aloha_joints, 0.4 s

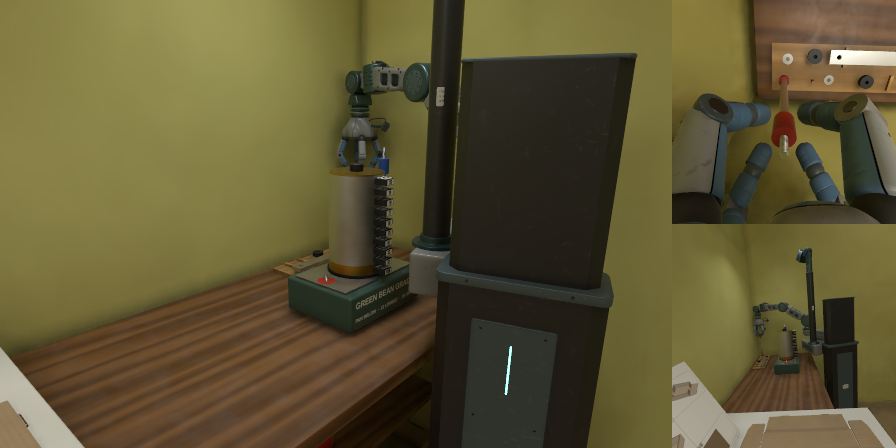R joints -38 -21 50 46 0 84 -62, 455 541 257, 0 0 -100, -51 86 0, 44, tips 0 -31 157, 32 0 158, 0 32 158, -32 0 157. Torso joints 578. Base. Camera -922 -41 478, 87 42 -26, 43 -90 0
[-0.665, -0.365, 0.870, 0.801, 0.006, 1.471, -1.081, 0.27, 0.000, -0.031, 0.157, 0.032, 0.000, 0.158, 0.000, 0.032, 0.158, -0.032, 0.000, 0.157, 0.578, 0.000, 0.000, 0.000]

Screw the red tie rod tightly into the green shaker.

[-0.665, -0.366, 0.870, 0.799, 0.008, 1.472, -1.082, 0.18, 0.000, -0.024, 0.157, 0.023, 0.000, 0.158, 0.000, 0.022, 0.158, -0.024, 0.000, 0.158, 0.578, 0.000, 0.000, 0.000]
